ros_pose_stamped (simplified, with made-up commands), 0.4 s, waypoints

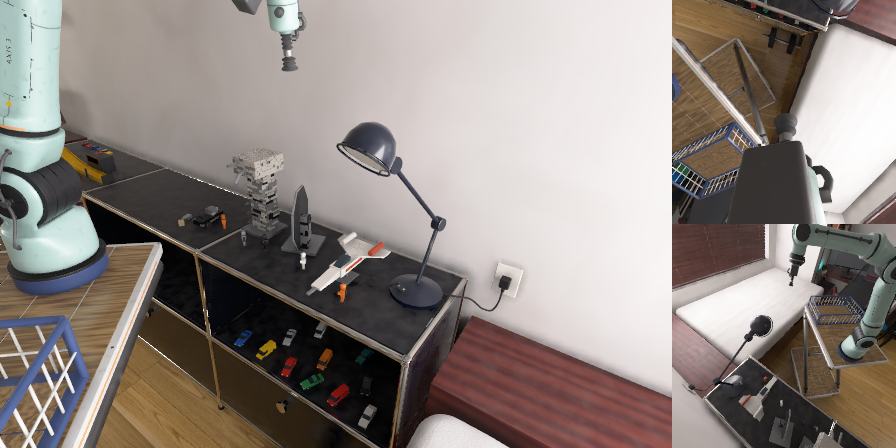R 95 -538 625, 17 -11 -98, -25 -97 6, 40. Camera -515 -500 695, 87 -16 -47, -17 -99 3
pose: {position: {x: 0.0949, y: -0.5384, z: 0.6249}, orientation: {x: 0.987, y: -0.124, z: 0.093, w: 0.045}}
gripper: {position: 0.0400}

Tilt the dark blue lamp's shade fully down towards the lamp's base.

pose: {position: {x: 0.1249, y: -0.5812, z: 0.5826}, orientation: {x: 0.926, y: -0.291, z: 0.219, w: 0.103}}
